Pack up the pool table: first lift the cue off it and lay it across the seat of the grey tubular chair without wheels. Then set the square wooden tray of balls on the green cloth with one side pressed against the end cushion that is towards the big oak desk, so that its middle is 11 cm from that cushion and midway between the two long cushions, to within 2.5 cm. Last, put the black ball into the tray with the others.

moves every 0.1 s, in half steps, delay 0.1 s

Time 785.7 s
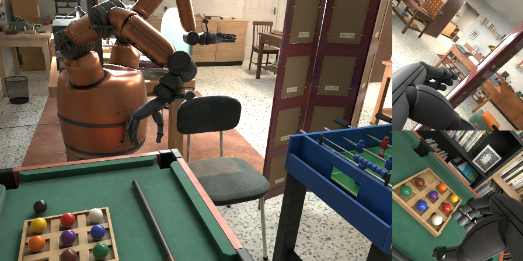C523 R477595453506599486408500461045t513511604i518568606m503569605r490569602e440524513 L551555694597498476476492403080t513510603i518411604m503411605r489410602e472487670

L493492559500486500500
L497494541500490500500
L499496524500494500500
L499498508
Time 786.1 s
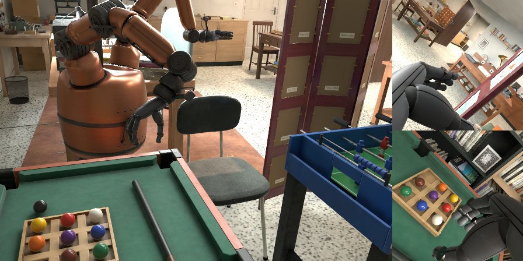C523 R477595453506599486408500461045t513511604i518568606m503569605r490569602e440524513 L550554705599498484484492402080t513510603i518411604m503411605r489410602e471487672

L498498502500498500500
hold
L500500498
R500502500 L500504498
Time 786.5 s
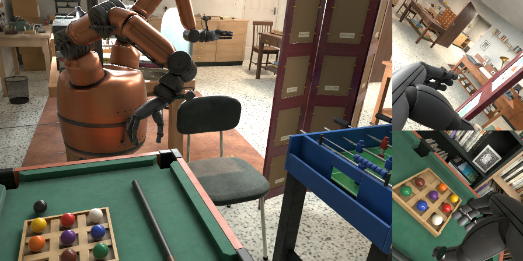C523 R477595453506599486408500461045t513511604i518568606m503569605r490569602e440524513 L550553705599498485484492402080t513510603i518411604m503411605r489410602e471487672

R500512500e498512500 L500514500e502514498
R500526500e498526500 L500526500e498528498
R498538500e498536500 L500536500e500538500
R500546500e500540498 L498546500e508544499
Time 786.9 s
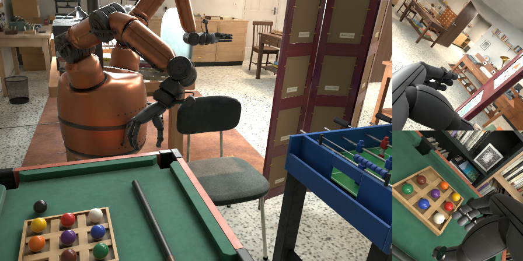C523 R477602453506599486408500461045t513511604i518568606m503569605r490569602e440530513 L550560705599498485484492402080t513510603i518411604m503411605r489410602e472492671

R500546500e500542498 L500546500e510544499
R500538500e500536500 L500538500e502540500
R500534500e500534502 L498536500e500538500
R500534500e498534500 L498534500e498536500
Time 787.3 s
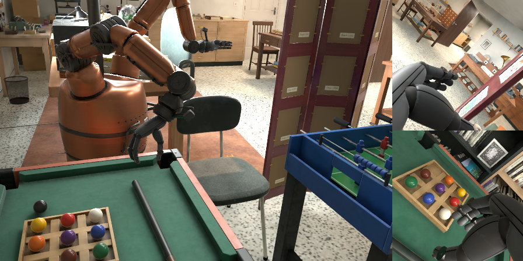C523 R477610453506599486408500461045t513511604i518568606m503569605r490569602e440538513 L549569705599498484484492402080t513510603i518411604m503411605r489410602e473501671

R500536500e498536500 L500536502e500538500
R498536500e498536500 L500536500e498538500
R500540500e500538500 L500540500e500540500
R500538500e500538500 L500538500e502540500
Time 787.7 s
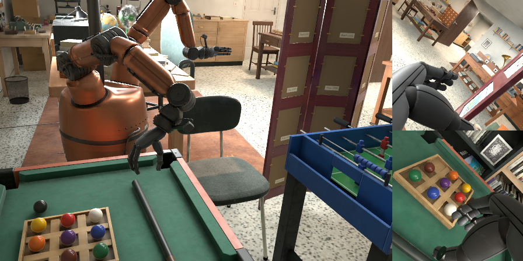C523 R477619453506599486408500461045t513511604i518568606m503569605r490569602e440547513 L550577705599498484484492402080t513510603i518411604m503411605r489410602e473510671

R500536500e500536500 L500536500e500538498
R500534500e498534500 L498536500e498538500
R500536500e498536500 L498536500e498538500
R498536500e498536500 L500536500e498538500
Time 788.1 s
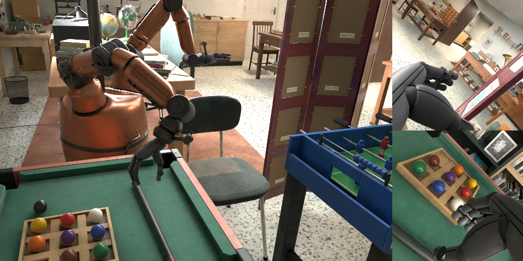C523 R477628453506599486408500461045t513511604i518568606m503569605r490569602e440555513 L549587705599498485484492402080t513510603i518411604m503411605r489410602e473518671

R498532500e498534502 L500530500e492534501
R500520500e498524502 L500518500e486526504
Le490512503
hold
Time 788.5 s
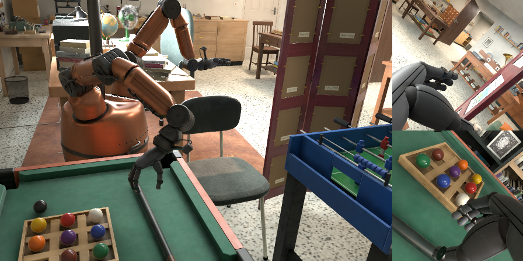C523 R477632453506599486408500461045t513511604i518568606m503569605r490569602e440561513 L550590705599498485484492402080t513510603i518411604m503411605r489410602e471523672

hold
hold
hold
R502516498
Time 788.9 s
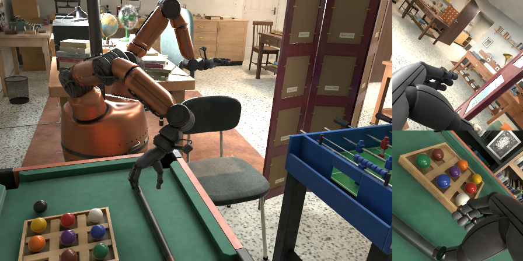C523 R477632453506599486408500461045t513511604i518568606m503569605r490569602e440561513 L550590705599498485484492402080t513510603i518411604m503411605r489410602e471523671

R503532494
R507550487
R508560485
R507556489
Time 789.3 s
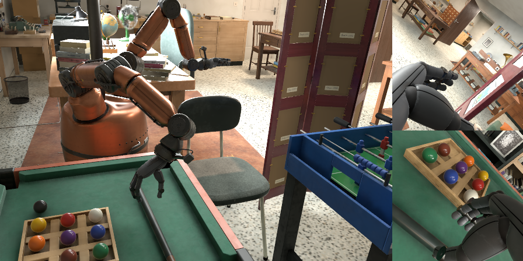C523 R479643450506599486408500462045t513511604i518568606m503569605r490569602e443570512 L550590705599498485484492402080t513510603i518411604m503411605r489410602e471523671

R503544492
R502536496 L498500502
R502532498
R502528498
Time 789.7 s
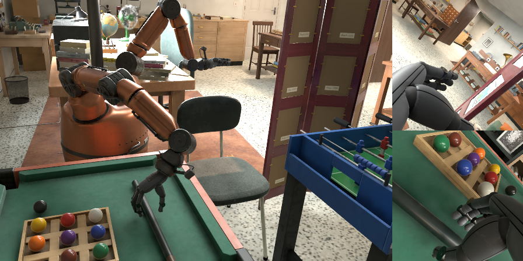C523 R479651449506599486408500461045t513511604i518568606m503569605r490569602e444578512 L550590705599498484484492402080t513510603i518411604m503411605r489410602e471523672

R500524500
R498514500
hold
hold
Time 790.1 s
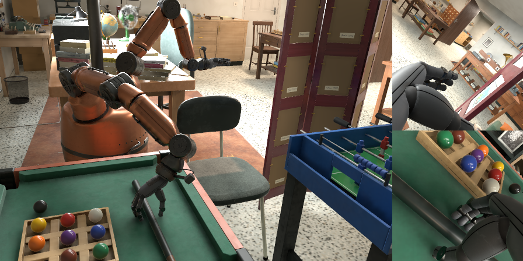C523 R479653449505599485408499461045t513511604i518568606m504568604r490568602e445580512 L549590705599498485484492402080t513510603i518411604m503411605r489410602e471523672

R500506502r500501500
R500502502t500505500i500495500m500496501r500495500
hold
Ri500495500r500495500
Rt500504500i500494500m500495500r500495500
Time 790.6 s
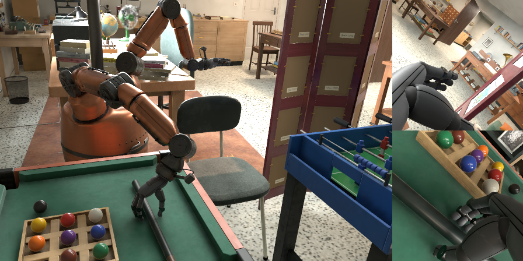C523 R479652449505599485408499461038t513515604i518564606m504566605r490564602e445579511 L549590705599498484484492402080t513510603i518411604m503411605r489410602e471523672

Rt500504500i500494500m500495500r500495500
Ri500494500r500495500
Rt499504500i500494500m500495500r500495500
Rt499504500i500494500m500495500r500495500
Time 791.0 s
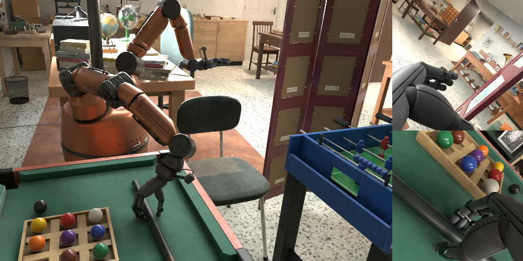C523 R479652449505599485408499461030t513518604i518558606m504564605r490559602e445579511 L549590705599498485484492402080t513510603i518411604m503411605r489410602e471523672

Rt500504500i500494500r500495500
Rt500504500i500493499m500495500r500495500
Rt500505500i500493499r500495500
Rt500499500i500499500m500496501r500495500
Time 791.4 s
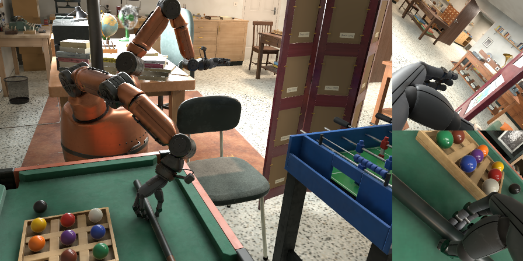C523 R479652449506599486408499461022t512521605i518552606m504559605r490553602e445579511 L549590705599498485484492402080t513510603i518411604m503411605r489410602e471523672

Rm500496501r500495500
Rt500500499m500496500r500499500
Rm500495500
Rm499495500r500501499
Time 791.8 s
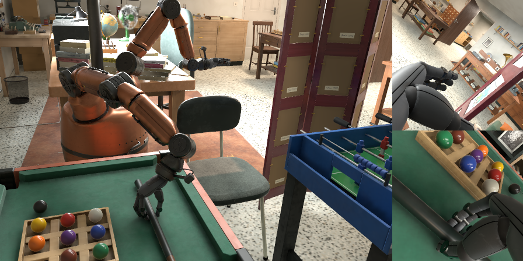C523 R479652449505599486408499461021t512520605i518552606m504555605r490550603e444579511 L549590705599498485484492402080t513510603i518411604m503411605r489410602e471523672

Rm499495500
Rm500495500
Rm500495500
Rm500496500
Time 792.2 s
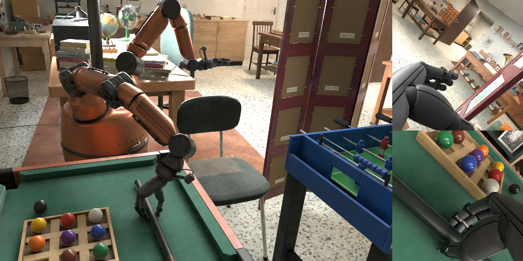C523 R479652449506599486408500461019t512520604i518552606m503551605r489551602e444579511 L549590705599498485484492402080t513510603i518411604m503411605r489410602e471523672

Rt501514497i500491497m500498499r500499500
Rt503526491i499484494m500495497r500497499
R502502502t504535485i499480491m501492496r500496498
R502490502m501491496r501495498
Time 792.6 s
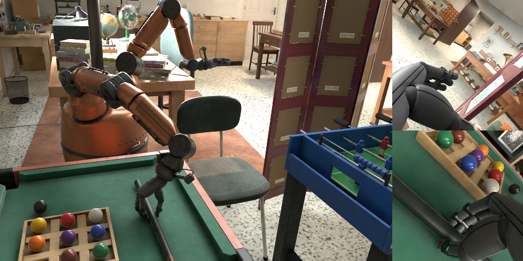C523 R479653449506599486408500461015t513523604i518550605m503550604r489551602e445579511 L549590705599498485484492402080t513510603i518411604m503411605r489410602e471523672

R500478502i500479491m501490496
R498468500r501496499
R498466500498500498500i502479491
R500466500
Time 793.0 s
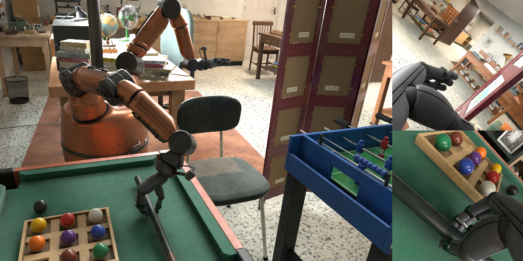C523 R479648449506599486408500461013t512524604i515550605m504550605r490550602e443575511 L550590705599498485484492402080t513510603i518411604m503411605r489410602e471523672

R500466502496500498500
R498470504489500495500
R497472506483500494500
R495472507479500492500
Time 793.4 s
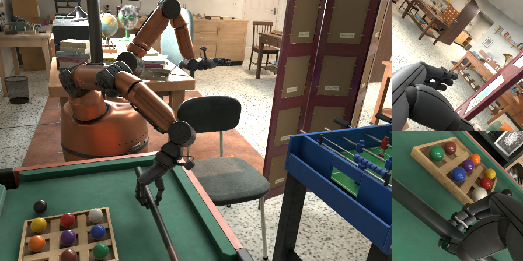C523 R479642449509598480408500461013t514524604i518550606m504549604r490549602e441566512 L550590705599498484484492402080t513510603i518411604m503411605r489410602e471523672

R497474508477500491500
R497474510475500489500
R495474511475500489500t503532486i498477490m500490496r500498499
R495474511475500489500t503518491
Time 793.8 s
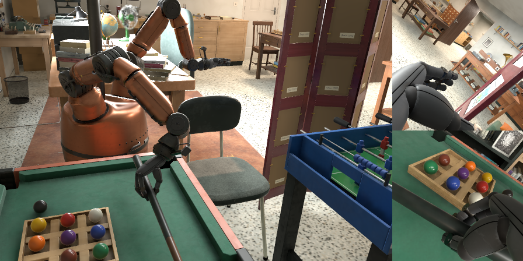C523 R479636451516591462408500461000t513539599i518542603m504543602r490547601e439555515 L550590705599498485484492402080t513510603i518411604m503411605r489410602e471523672

R495474511475500491500r500499500e501464524
R495474511475500491500t504518491i499482491m500495498e503468524
R497474508475500489500i499481491m500494498e503472522
R497474506475500489500t505519489r500499500
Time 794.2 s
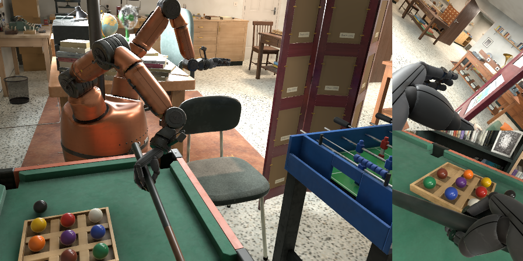C523 R478630452523581446408500461000t512539600i517543604m504542602r490546600e439548520 L550590705599498485484492402080t513510603i518411604m503411605r489410602e471523672

R497474508473500489500t505520489m500494498
R497478508473500491500t504521488i498481490
R497478508475500491500i498480490r500499500
R497482506481500492500t504522488
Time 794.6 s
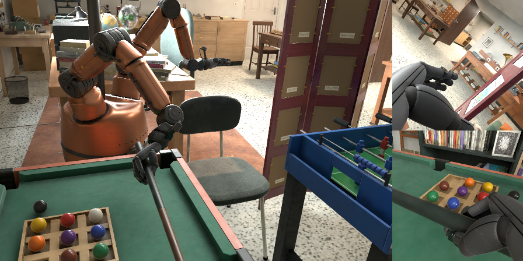C523 R478625454529568432408500461000t512538600i518542605m504540603r490545600e439544524 L550590705599498485484492402080t513510603i518411604m503411605r489410602e471523672

R498488504487502493500m500495497
R500494502492502497500r500499500
Rt505523487
hold
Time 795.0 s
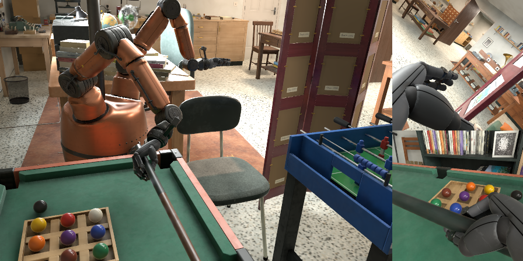C523 R478623454531562428408500461000t512538601i518542605m505540603r490544600e440544525 L550590705599498485484492402080t513510603i518411604m503411605r489410602e471523672

R498498500
hold
hold
hold
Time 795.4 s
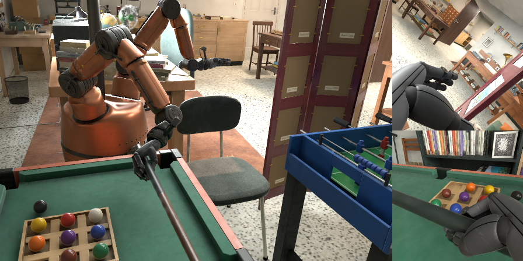C523 R477623454531562428408500461000t513538601i518542605m505540603r490543600e440544525 L550590705599498485484492402080t513510603i518411604m503411605r489410602e471523672

R498496500
hold
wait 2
R506496513498496500500
R512494531498490500500
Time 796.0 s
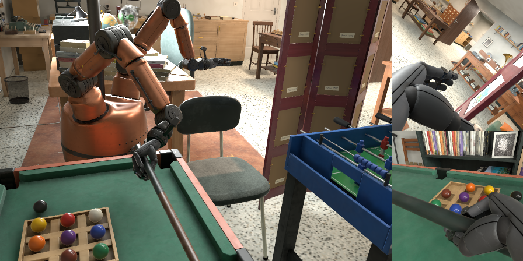C523 R477623454531562428408500461000t513538601i518542605m505540603r490543600e440543526 L550590705599498485484492402080t513510603i518411604m503411605r489410602e471523672

R520492550498486500500
R528490563498482500500
R533488577498478500500
R538486586498474500500
